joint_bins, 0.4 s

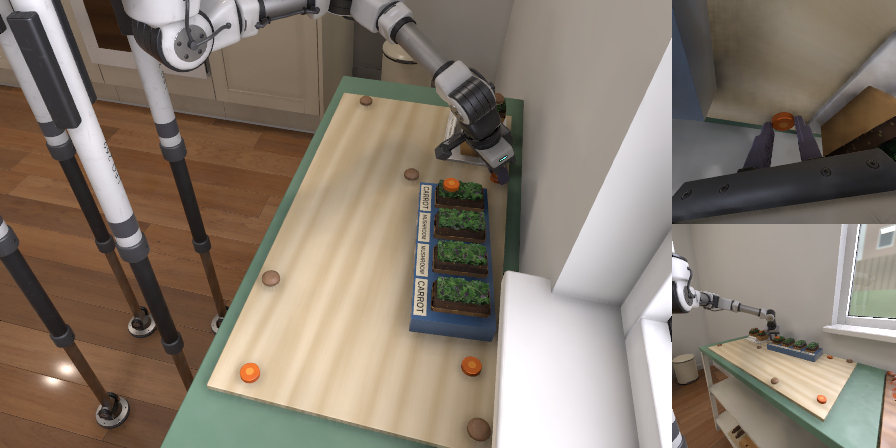R joints -45 90 106 98 121 70 95, 851 19 831, 43 19 -88, -40 92 0, 29. Torso joints 655. Base. Camera 547 -846 1545, -3 70 -71, 100 4 0

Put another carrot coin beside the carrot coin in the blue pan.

126 130 127 133 126 128 130 63 128 128 128 128
